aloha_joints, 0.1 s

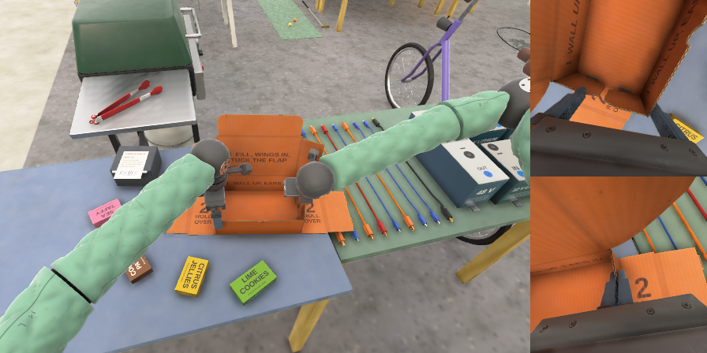R joints 103 43 -114 119 -119 82 -68, 746 -195 49, 45 -26 -86, -51 -86 0, 2. L joints 89 32 -90 98 85 -84 -50, 815 42 75, 10 -6 -99, -89 43 -11, 110. Torso joints 532. Base. Camera 351 241 759, 53 -41 -75, -57 -82 5
[1.552, 0.552, -1.574, 1.702, 1.482, -1.466, -0.869, 1.00, 1.803, 0.752, -1.993, 2.083, -2.085, 1.432, -1.192, 0.02, 0.532, 0.000, 0.000, 0.000]

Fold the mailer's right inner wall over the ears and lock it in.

[1.548, 0.545, -1.580, 1.688, 1.493, -1.476, -0.878, 1.00, 1.796, 0.755, -1.991, 2.072, -2.067, 1.417, -1.207, 0.00, 0.531, 0.000, 0.000, 0.000]
